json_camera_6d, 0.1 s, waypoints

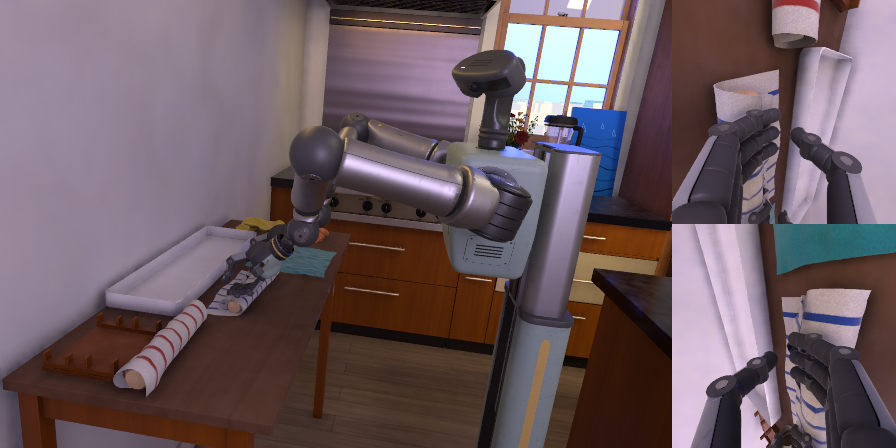R -230 107 1368, -77 58 27, 62 78 12, 12, tips 0 -16 145, 23 14 146, 0 14 146, -23 13 146. L -260 147 1205, -78 56 27, -60 -79 -12, 12, tips 0 17 145, 23 -13 146, 0 -13 146, -23 -14 146. Base. Camera 545, 8 -96 -27
{"right": {"position": [-0.230, 0.107, 1.368], "rotation": [0.144, -0.259, 0.955, 0.621, 0.775, 0.117], "gripper": 0.012, "thumb": [0.000, -0.016, 0.145], "index": [0.023, 0.014, 0.146], "middle": [0.000, 0.014, 0.146], "ring": [-0.023, 0.013, 0.146]}, "left": {"position": [-0.260, 0.147, 1.205], "rotation": [-0.150, 0.255, -0.955, -0.604, -0.788, -0.116], "gripper": 0.012, "thumb": [0.000, 0.017, 0.145], "index": [0.023, -0.013, 0.146], "middle": [0.000, -0.013, 0.146], "ring": [-0.023, -0.014, 0.146]}, "base": [0.000, 0.000, 0.000]}

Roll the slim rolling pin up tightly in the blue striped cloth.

{"right": {"position": [-0.214, 0.110, 1.366], "rotation": [0.141, -0.264, 0.954, 0.620, 0.775, 0.122], "gripper": 0.015, "thumb": [0.000, -0.017, 0.145], "index": [0.023, 0.016, 0.147], "middle": [0.000, 0.015, 0.147], "ring": [-0.023, 0.016, 0.147]}, "left": {"position": [-0.241, 0.151, 1.202], "rotation": [-0.151, 0.260, -0.954, -0.611, -0.783, -0.117], "gripper": 0.016, "thumb": [0.000, 0.016, 0.145], "index": [0.023, -0.016, 0.147], "middle": [0.000, -0.017, 0.147], "ring": [-0.023, -0.016, 0.146]}, "base": [0.000, 0.000, 0.001]}
